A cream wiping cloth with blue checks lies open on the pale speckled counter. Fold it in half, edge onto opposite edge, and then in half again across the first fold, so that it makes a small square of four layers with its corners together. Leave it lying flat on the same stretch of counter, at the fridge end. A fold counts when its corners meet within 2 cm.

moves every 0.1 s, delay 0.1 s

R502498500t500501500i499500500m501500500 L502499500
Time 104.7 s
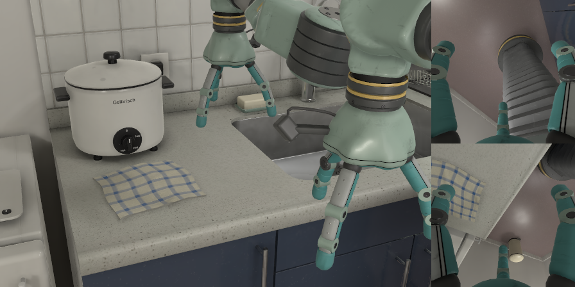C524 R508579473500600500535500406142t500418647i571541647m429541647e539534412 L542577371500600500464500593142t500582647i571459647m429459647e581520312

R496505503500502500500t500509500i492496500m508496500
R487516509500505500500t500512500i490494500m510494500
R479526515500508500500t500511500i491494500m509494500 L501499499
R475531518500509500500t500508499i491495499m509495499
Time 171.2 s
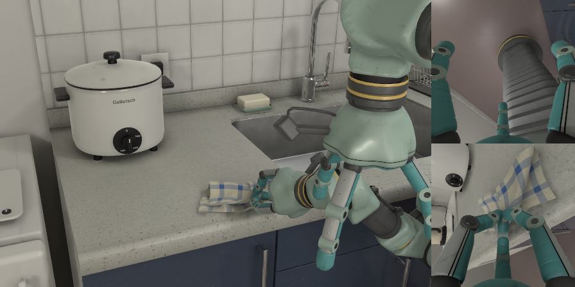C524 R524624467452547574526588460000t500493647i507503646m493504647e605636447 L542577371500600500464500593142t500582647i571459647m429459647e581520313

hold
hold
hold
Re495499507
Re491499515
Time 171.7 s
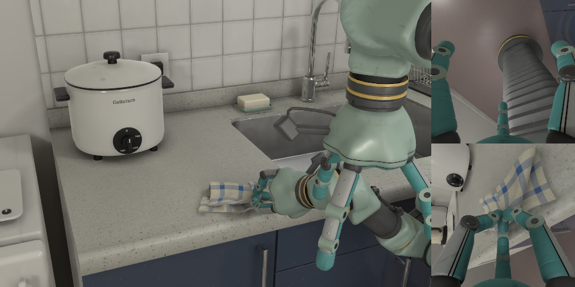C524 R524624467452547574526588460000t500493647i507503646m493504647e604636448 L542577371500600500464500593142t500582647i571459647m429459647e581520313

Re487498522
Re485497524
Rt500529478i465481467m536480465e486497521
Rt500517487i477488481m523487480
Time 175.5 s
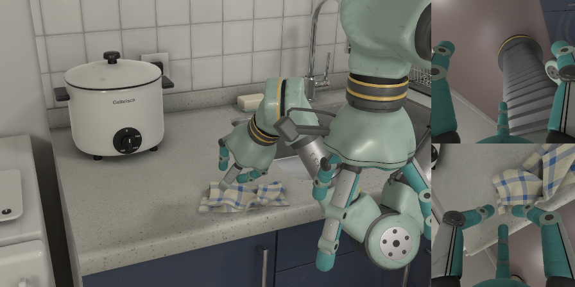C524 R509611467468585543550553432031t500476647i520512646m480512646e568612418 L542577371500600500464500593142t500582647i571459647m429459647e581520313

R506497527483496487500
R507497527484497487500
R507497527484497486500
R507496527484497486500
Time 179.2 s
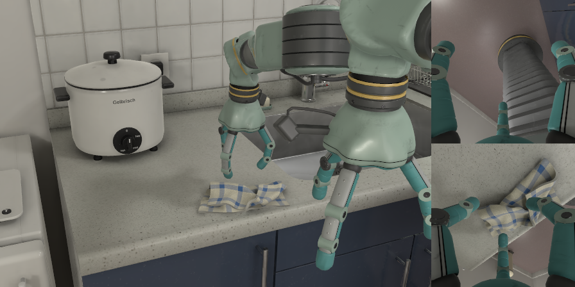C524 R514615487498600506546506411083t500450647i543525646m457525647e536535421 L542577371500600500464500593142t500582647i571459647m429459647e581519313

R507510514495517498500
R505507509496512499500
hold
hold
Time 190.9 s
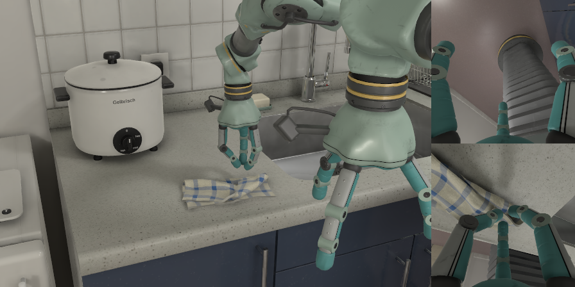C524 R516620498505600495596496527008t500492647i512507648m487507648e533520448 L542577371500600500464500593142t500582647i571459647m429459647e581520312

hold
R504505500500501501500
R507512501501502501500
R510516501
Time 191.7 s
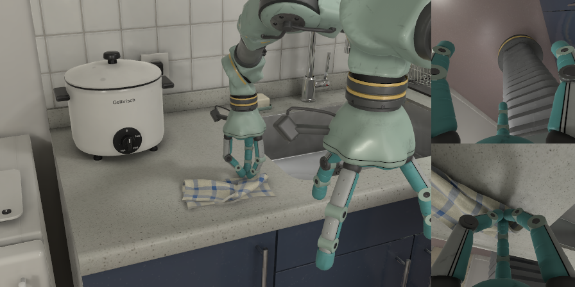C524 R519627498505600495597496525003t500492647i508505647m489506647e532524448 L542577371500600500464500593142t500582647i571459647m429459647e581520312

R503508498
R502505499
hold
hold
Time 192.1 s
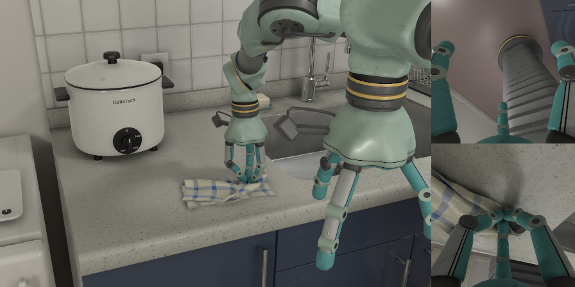C524 R520629498505600495597497525003t500492646i507504646m490506647e532525448 L542577371500600500464500593142t500582647i571459647m429459647e581519312

R502501499
R501502499
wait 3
Rm492505499
hold
Rm491505500
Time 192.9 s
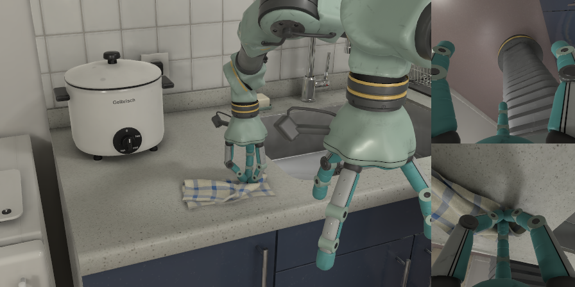C524 R519629498505600495597497525005t500493646i506505646m485509646e531526448 L542577371500600500464500593142t500582647i571459647m429459647e581520313

Rm488507501
Rm487507501
Rm487507501
Rm486508501
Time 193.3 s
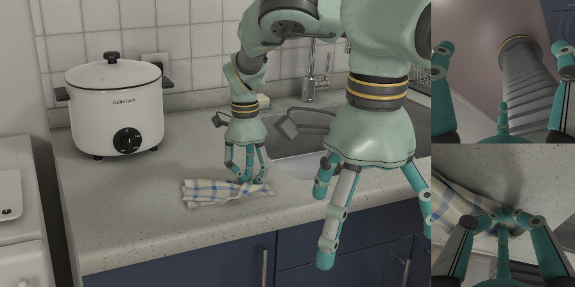C524 R519629498505600495597497525015t500493646i506505646m472516647e531526448 L542577371500600500464500593142t500582647i571459647m429459647e581520313

Rm486508500
hold
hold
hold
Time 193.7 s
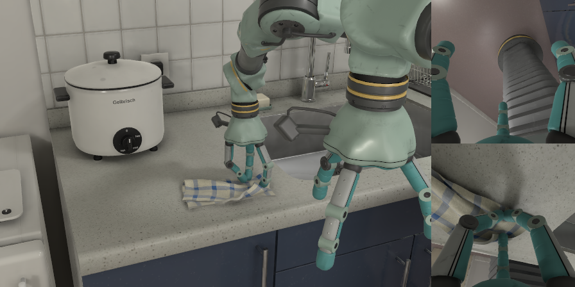C524 R519629498505600495597497525025t500493646i506505646m459524647e531526448 L542577371500600500464500593142t500582647i571459647m429459647e581520313

hold
hold
Rm492505500
Rm487507501
Rm487507500
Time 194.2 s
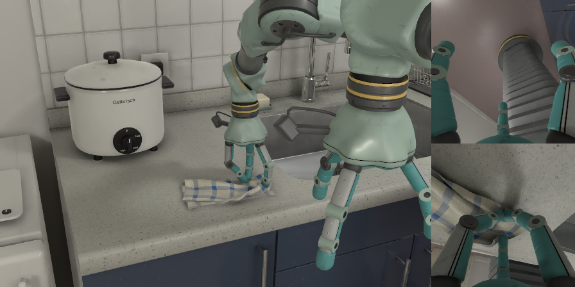C524 R519629498505600495597497525031t500493646i506505646m452528648e531526448 L542577371500600500464500593142t500582647i571459647m429459647e581520313

Rm489506500
Rm491506500
Rm492505500
Rm493504500
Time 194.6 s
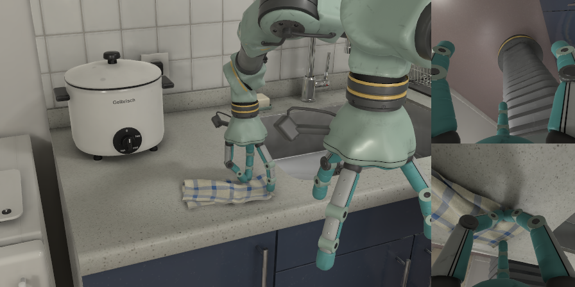C524 R519629498505600495597497525041t500493646i506505646m439535648e531526448 L542577371500600500464500593142t500582647i571459647m429459647e581520313

Rm492504499
Rm493504499
Rm493504498
Rm494504498
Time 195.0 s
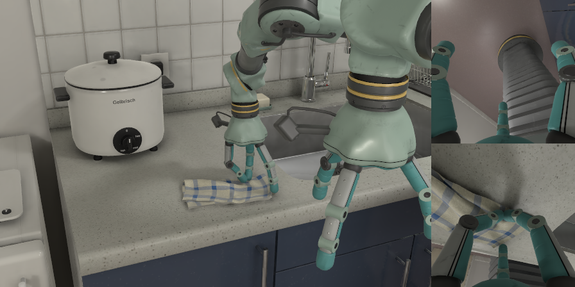C524 R519629498505600495597497525047t500493646i506505646m430540647e531526448 L542577371500600500464500593142t500582647i571459647m429459647e581520313

hold
hold
R502495500500501500500
R501488499
R499479498501502501500
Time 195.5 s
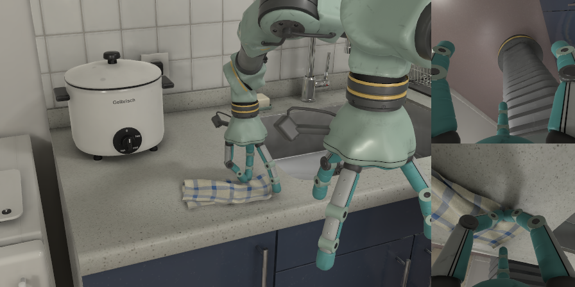C524 R520629498505600495597497524051t500492646i507505646m426543645e532525448 L542577371500600500464500593142t500582647i571459647m429459647e581520313

R497473497502504503500
R493474494503510503500
R489479492503516502500
R490488493502514501500
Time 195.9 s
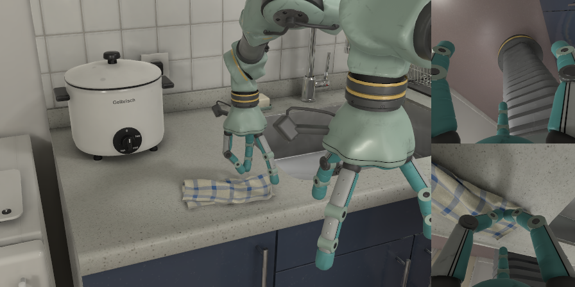C524 R518621497502600497599499517052t500492647i507505647m426543645e533520443 L542577371500600500464500593142t500582647i571459647m429459647e581519312

hold
R499498499
hold
hold
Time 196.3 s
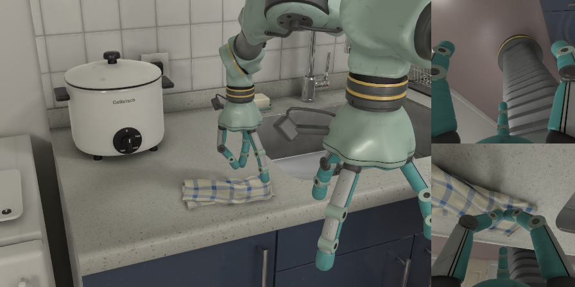C524 R515620495501600499600499507052t500492647i507505647m426543645e533521441 L542577371500600500464500593142t500582647i571459647m429459647e581519312

R495498492502511501500
R489498485503521502500
R483499479503529502500
R482498478503531502500
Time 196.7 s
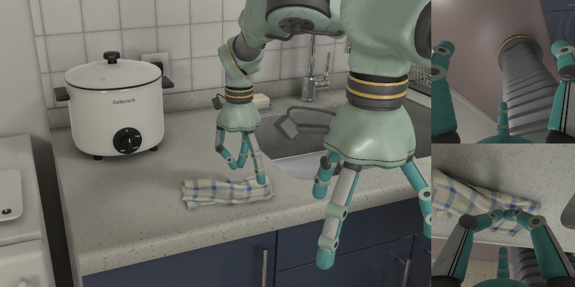C524 R513619493500600501600500492052t500492647i507505647m426543645e534524435 L542577371500600500464500593142t500582647i571459647m429459647e581519312

R482499478502532501500
R483498479502532502500
R483499479502532502500
R483498479502532502500
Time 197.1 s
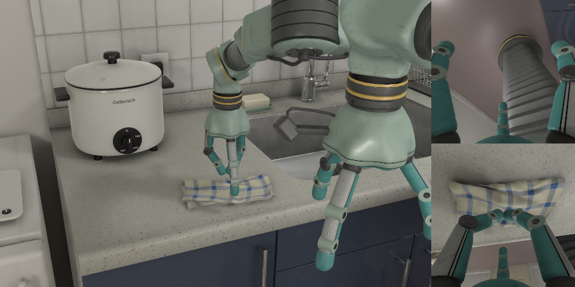C524 R506619486499600504590502456052t500492647i507505647m426543645e535531425 L542577371500600500464500593142t500582647i571459647m429459647e581519312

R482498479501532502500
R482498479501533503500
R482499479501533503500
R482498479501532503500
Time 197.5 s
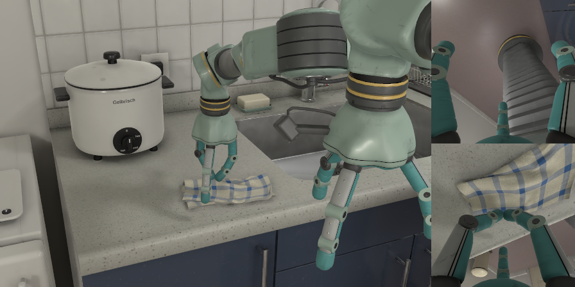C524 R499619479498600506566506425052t500492647i507505647m426543645e536538418 L542577371500600500464500593142t500582647i571459647m429459647e581519313

R482498479501532503500e504518488
R484498480501530503500e505516488
R489498485501522503500e502511494
hold
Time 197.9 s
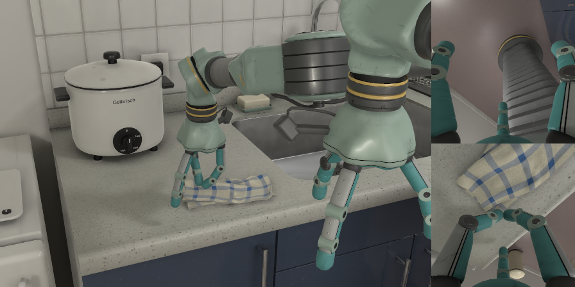C524 R492619472498600508535508407052t500492647i507505647m426543645e538543414 L542577371500600500464500593142t500582647i571459647m429459647e581519312

hold
hold
hold
R502499500
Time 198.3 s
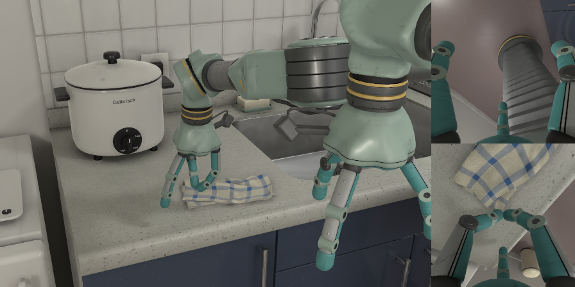C524 R491619471497600509529509405052t500492647i507505647m426543645e538543414 L542577371500600500464500593142t500582647i571459647m429459647e581520313

Rt500489498i506503500m505497501
Rt500486500m517490506
Rt500471506m520488506
Rt500471505m520488505
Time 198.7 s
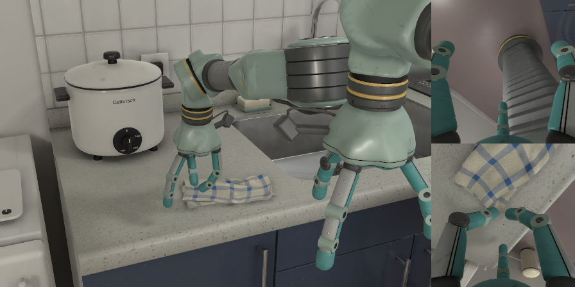C524 R492619471497600509529509405056t500476648i512507646m439535650e538543414 L542577371500600500464500593142t500582647i571459647m429459647e581520313

Rt500471503m520488503
Rt500470499i501500500m520488501
Rt500473497m520488499
Rt500479497m520488497
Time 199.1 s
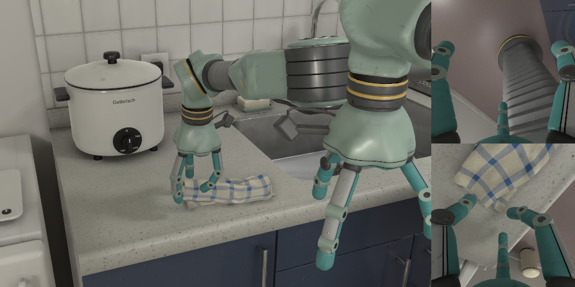C524 R492619471497600509529509405064t500437650i513508647m463521652e538543414 L542577371500600500464500593142t500582647i571459647m429459647e581520313

Rt500485497m520489496
Rt500490498m517490495
Rt500491498
Rt500492498
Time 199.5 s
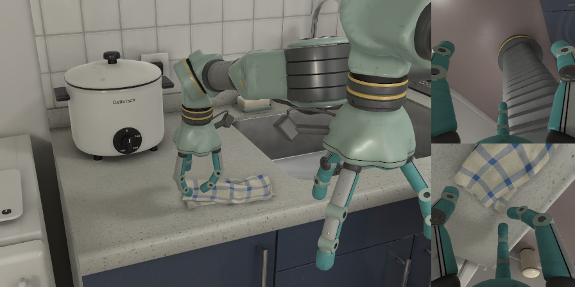C524 R492619471497600509529509405059t500421647i513508647m484509647e538543414 L542577371500600500464500593142t500582647i571459647m429459647e581520313

Rt500492498
Rt500493498
R501500500
R501506500500502500500t500498499
